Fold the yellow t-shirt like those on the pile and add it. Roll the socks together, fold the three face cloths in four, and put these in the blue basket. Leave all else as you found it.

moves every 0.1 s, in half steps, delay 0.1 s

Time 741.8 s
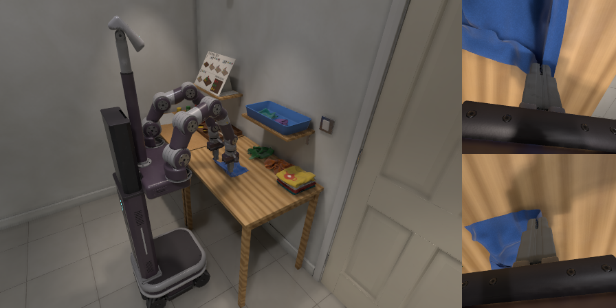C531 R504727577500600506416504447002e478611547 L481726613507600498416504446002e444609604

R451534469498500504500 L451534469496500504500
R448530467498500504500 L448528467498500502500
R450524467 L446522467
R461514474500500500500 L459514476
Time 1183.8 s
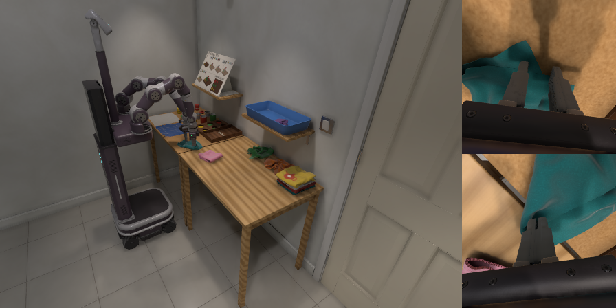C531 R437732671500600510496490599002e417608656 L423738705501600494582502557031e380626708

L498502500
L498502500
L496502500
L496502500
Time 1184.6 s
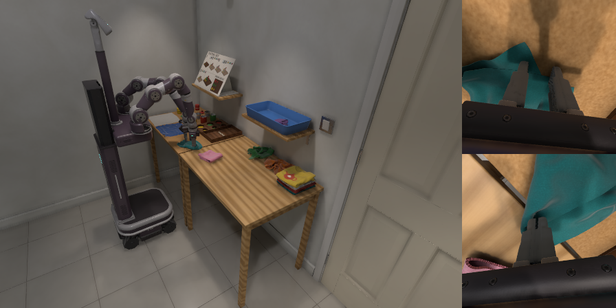C531 R437732671500599510496490599002e417608656 L423739706501600494582502557031e380626708

L491504513
L491502511
L489502513
L491504513
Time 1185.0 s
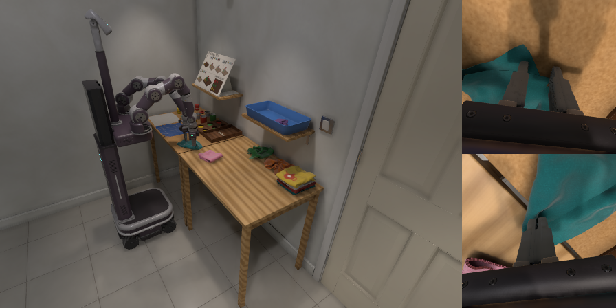C531 R437732671500599510496490599002e417608656 L422739708502600494582502557031e380626709

L491504511
L491502511
hold
L494502505
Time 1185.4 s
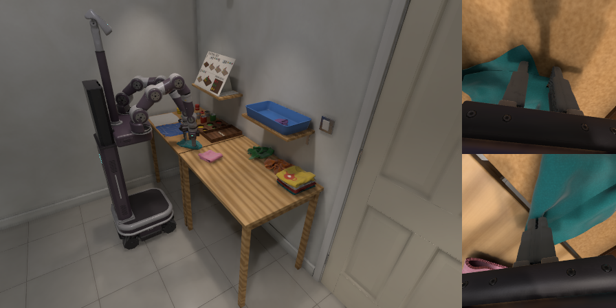C531 R437732671500599510496490599002e417608656 L421739710502600494582502557031e379625711

hold
hold
L496498502502500500500
L494498503504500500500
L496494500506500501500
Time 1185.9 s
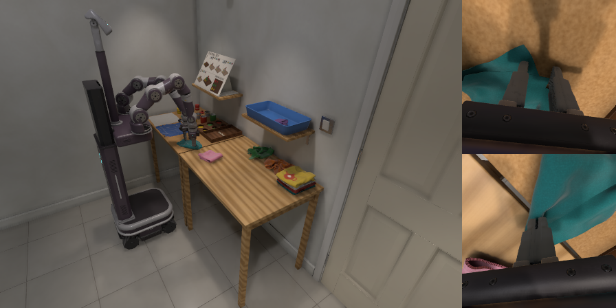C531 R437732671500600510496490599002e417608656 L421739710501600495582502557031e379625711

L498490498508500501500
L498492496508500501500
L496494496508500503500
L496496496508500503500
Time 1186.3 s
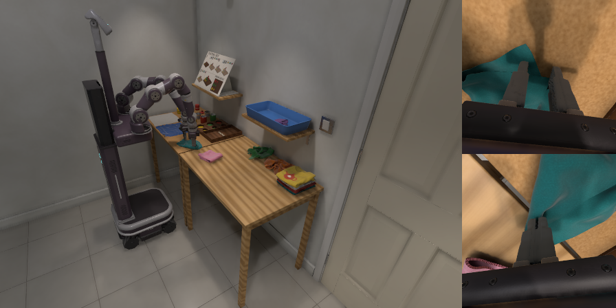C531 R437732671500600510496490599002e417608656 L420738709500600500582500557031e379624709

L496498496506500503500
L496500496507500505500
L496500498505500506500
L496504498502500504500
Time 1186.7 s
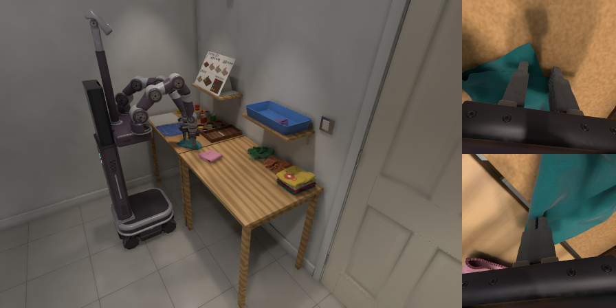C531 R437732671500600510496490599002e417608656 L420737709497600506582500557031e379625706

L498504500500500502500
L498502500
L498500500498500500497
hold
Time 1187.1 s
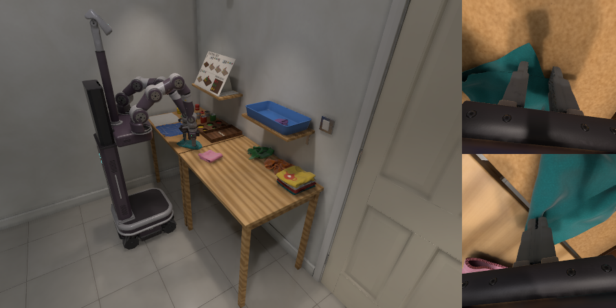C531 R437732671500600510496490599002e417608656 L420738708495600506582501557030e380626706

L498500500500500500500
hold
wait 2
L496500500500500500503
hold
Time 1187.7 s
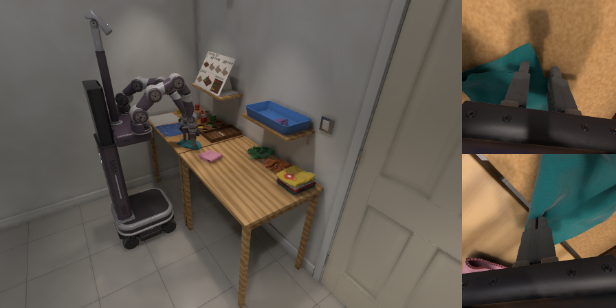C531 R437732671500600510496490599002e417608656 L420738708495600505582501557028e380626706

L498502500
L498502500500500500497
hold
hold
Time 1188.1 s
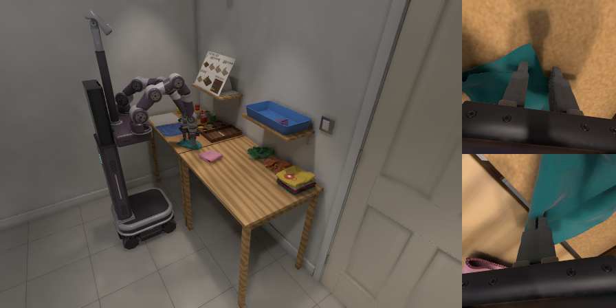C531 R437732671500599510496490599002e417608656 L420738708495600505582501557031e380626706

L498502500
L498502502
hold
L500502502
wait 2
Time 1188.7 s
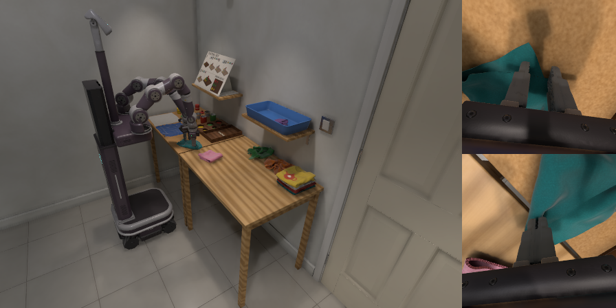C531 R437732671500599510496490599002e417608656 L420738709495600505582501557027e380627706

hold
hold
hold
hold
hold
hold
L498500500
hold
L498502502
hold
hold
hold
hold
hold
hold
hold
hold
hold
hold
L498500500
hold
L498502500
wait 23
L498500500500500500497
L498502502
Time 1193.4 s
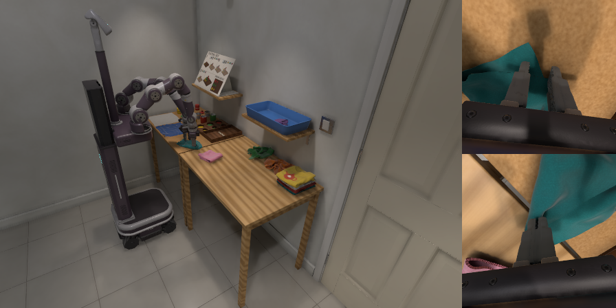C531 R437732671500600510496490599002e417608656 L420738709495600505582501557028e380627706

hold
hold
L498502502500500500497
hold
L498502502500500500497
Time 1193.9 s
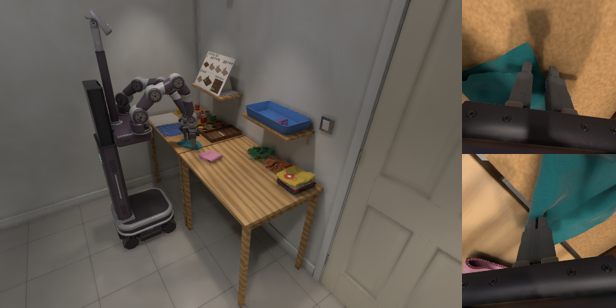C531 R437732671500599510496490599002e417608656 L420738709495600505582501557021e380627706

hold
L498502502500500500497
L500502502
L500502502500500502497
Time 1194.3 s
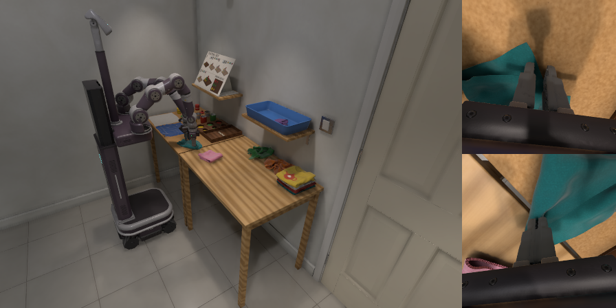C531 R437732671500599510496490599002e417608656 L421738709495600505582501557015e380627706

hold
L498500502500500500497
L500500502
L500502502
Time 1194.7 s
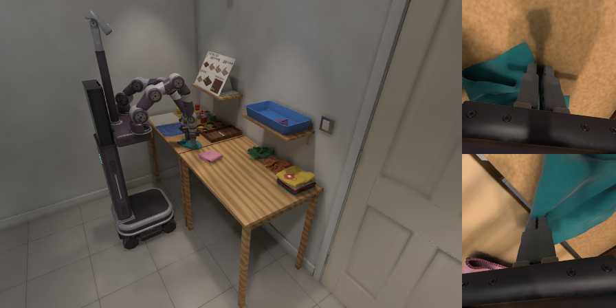C531 R437732671500599510496490599002e417608656 L421738709495600505582501557009e381627706

L500502504
L502500504502498500495
L502500504502498500495
L500502502
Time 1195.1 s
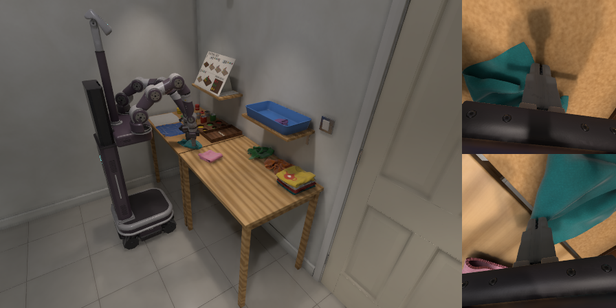C531 R437732671500599510496490599002e417608656 L421738710495600505582501557002e381627706

hold
hold
hold
hold
hold
L498500502
hold
hold
L498502500
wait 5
L498500502
hold
hold
L498502500
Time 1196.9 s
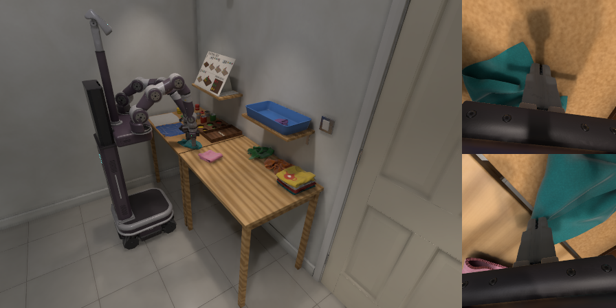C531 R437732671500599510496490599002e417608656 L421738710495600506582501557002e381627706

hold
hold
hold
hold
hold
L498500500
hold
hold
L498502502
hold
hold
hold
L498500500
hold
L498502500
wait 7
L498500502
hold
L498502500
hold
hold
hold
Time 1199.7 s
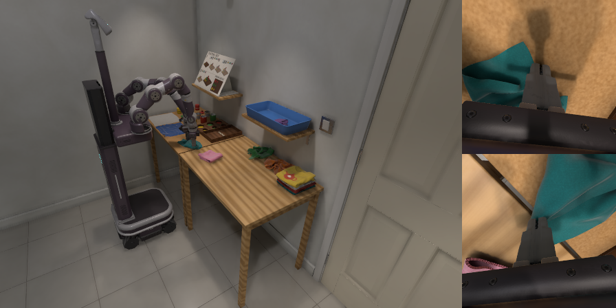C531 R437732671500600510496490599002e417608656 L421738710495600506582501557002e381627706

hold
L498500500
hold
hold
L498502500
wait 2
L498494500498500498500
L498488500498502496500
L498476500495502494500
L494468499493502495500
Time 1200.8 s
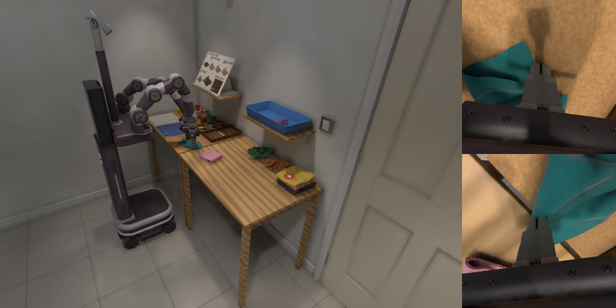C531 R437732671500600510496490599002e417608656 L421737710496600505582500557002e380626707

L492464497493500495500
L489466495
L491472495498500498500
L494482497
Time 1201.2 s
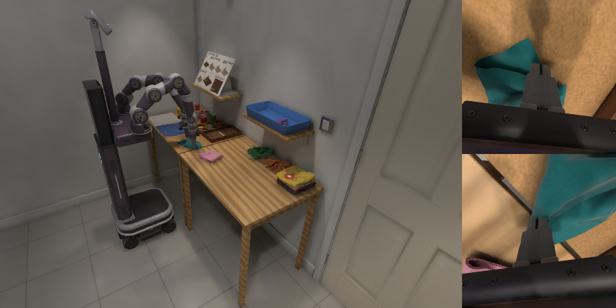C531 R437732671500600510496490599002e417608656 L420731709500600501583500556002e377619708

L496492498498500500500
hold
hold
hold
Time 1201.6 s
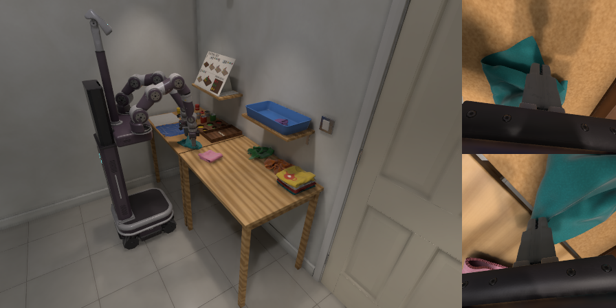C531 R437732671500600510496490599002e417608656 L419728708500600500583500556002e376617708

hold
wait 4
R500490502500498498500 L498490500
R503478506498494498500 L496480502
R503462512496490498500 L494468505498502498500
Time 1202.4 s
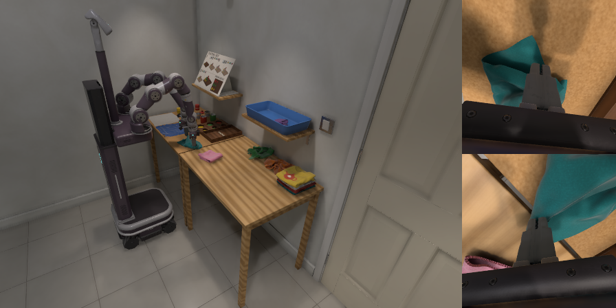C531 R437731671500600510495490599002e417608656 L420727708500600500583500556002e375617708

R504450516496486498500 L495458509498504496500
R506444520494484499500 L495452511
R506444520494484499500 L495452513500502498500
R506444520496486498500 L495452515500502496500
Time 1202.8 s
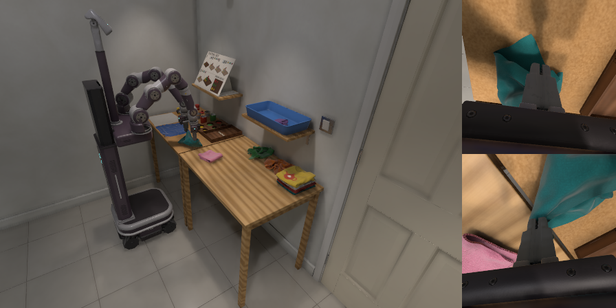C531 R439720675501600506484494599002e412601656 L419718710502600499584499555002e371610709

R506446521498486496500 L496450517
R503446526500484496500 L496448522500500498500
R501448526500484496500 L497448528502500496500
R499448528502484496500 L497450530504500496500
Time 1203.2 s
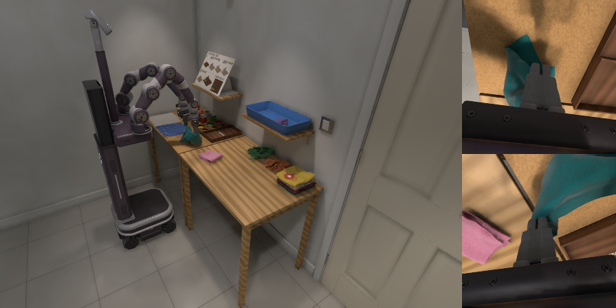C531 R440708680503600505473496596002e405594656 L418707715505600498584497554002e366603711

R499448528502484496500 L499448532504500496500
R499450528502484496500 L499448534
R501450528502486496500 L500448536504502496500
R503448528502488496500 L501450534
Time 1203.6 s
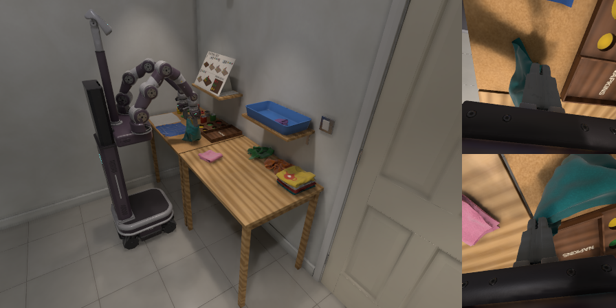C531 R441697686506600506462497592002e399590655 L418696722508600500584493554002e360597714

R503448528502488496500 L503450532504500496500
R507448527504490496500 L505450532
R509450527504492496500 L507450531502500498500
R509450527502490496500 L509450533504500496500
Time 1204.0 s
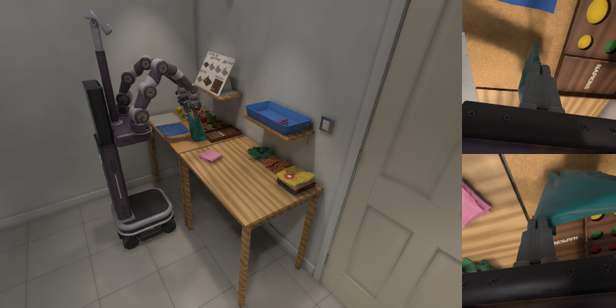C531 R442686692509599509454496589002e394586654 L419685729511599502584489553002e355593716

R511450527502490496500 L509450531504500496500
R513450527502492498500 L509450531
R513452527502492498500 L511452531502500496500
R508464521502492496500 L509464525
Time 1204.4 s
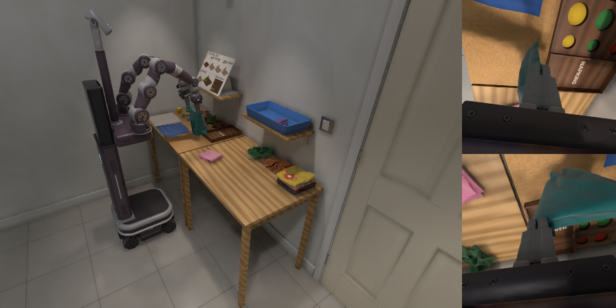C531 R445675698510599510448497586002e392585654 L422674736513599504584486553002e353590718

R505476514 L504476516502500498500
R503486506 L501488506
hold
hold
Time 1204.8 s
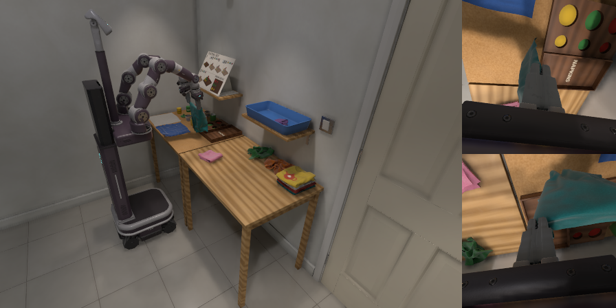C531 R447671701512599511446497584002e392585654 L423670740515599505583485553002e352589719

hold
hold
hold
hold
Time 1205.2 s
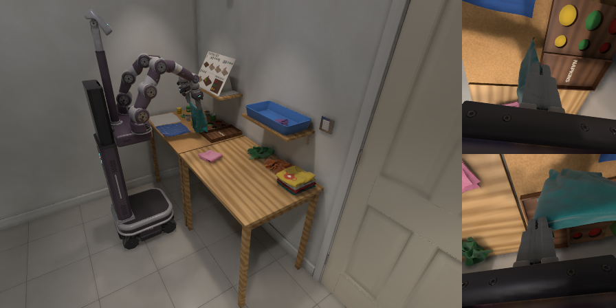C531 R447671701512599511446497584002e392585654 L423670739515599505583485553002e352589719

hold
hold
hold
hold
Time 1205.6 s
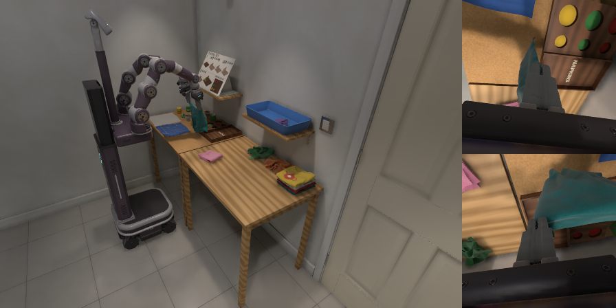C531 R447671701512599511446497584002e392585654 L423670739515599505583485553002e352589719

hold
hold
hold
hold
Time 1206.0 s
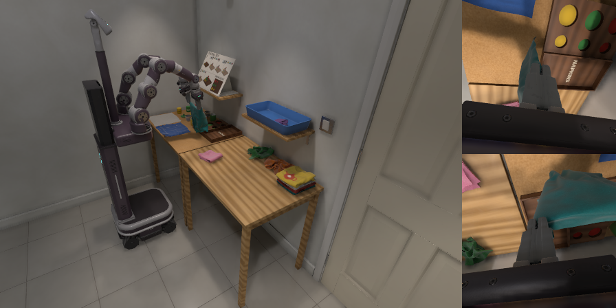C531 R447671701512599511446497584002e392585654 L423670739515599505583485553002e352589719

hold
hold
hold
hold
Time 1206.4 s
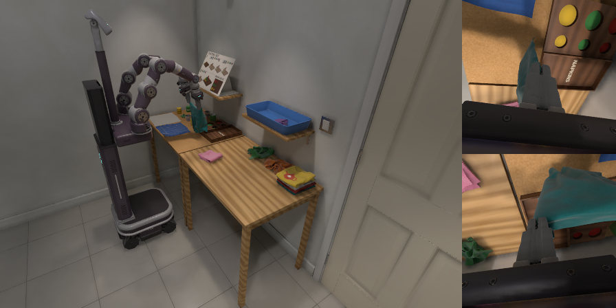C531 R447671701512599511446497584002e392585654 L423670739515599505583485553002e352589719

hold
hold
hold
hold
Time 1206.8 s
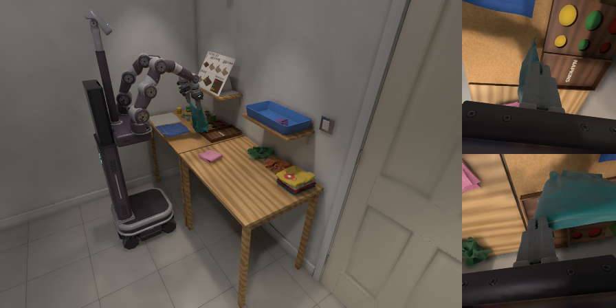C531 R447671701512599511446497584002e392585654 L423670739515599505583485553002e352589719

hold
hold
hold
hold
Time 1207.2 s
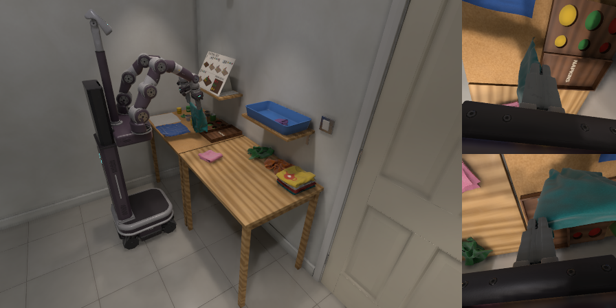C531 R447671701512599511446497584002e392585654 L423670739515599505583485553002e352589719

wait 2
R502498502 L502498504
R509498507502500498500 L509498509502500498500
R518498516504500498500 L516498519504500496500
R524498522504498496500 L522496524504498496500
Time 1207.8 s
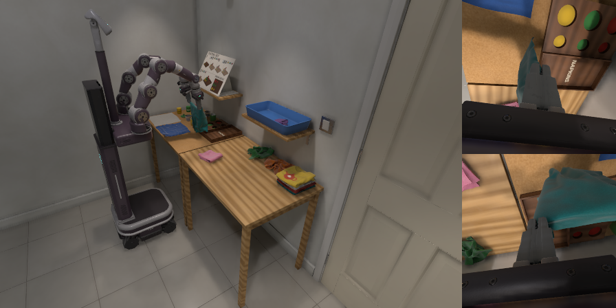C531 R448671702512599511446497584002e392585655 L424670740515599505583484553002e353590719

R527498525504498496500 L525498528504498496500
R526498523504500496500 L525498526504500496500
R520498518 L518498520504500496500
R511498511502500496500 L509498511
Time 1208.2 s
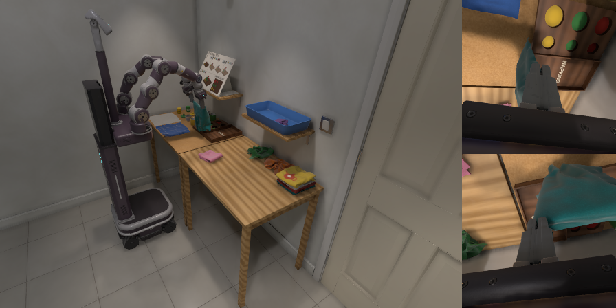C531 R454671707514598514446496584002e396588658 L429670746518598508583481553002e356593722

R498504500502500498500 L498504502
R487514493500500500500 L487514493500500500500
R479528486498500502500 L477526486498500502500
R470538481496500504500 L470538481498500504500
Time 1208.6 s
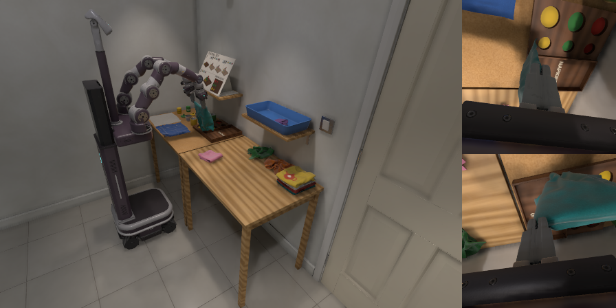C531 R454673708515598514446496584002e396589658 L430672747519598508582479553002e357593722

R468542479496500504500 L468542479498500504500
R466544477496500504500 L466544479496500504500
R466544477498500504500 L464544479
R466542479498500504500 L464542478498500502500
